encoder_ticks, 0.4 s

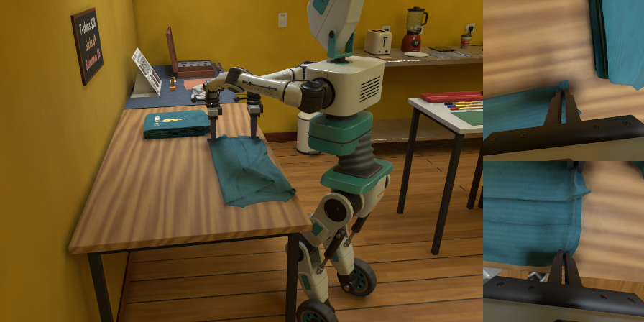R joints 84 6 -93 74 -94 85 22, 489 18 17, 0 1 -100, 72 -69 0, 6. L joints 97 11 -126 47 -59 70 74, 620 162 17, 1 0 -100, 72 -69 1, 9. Torso joints 330. Base. Camera -694 1481 734, 60 -69 -41, -76 -65 -2
3006,2114,991,2885,973,3011,2297,6,3156,2171,612,2577,1372,2849,2894,9,330,0,0,2048

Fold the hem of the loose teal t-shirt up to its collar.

3018,2115,999,2893,983,3025,2302,7,3172,2180,612,2595,1373,2861,2898,7,330,0,0,2048
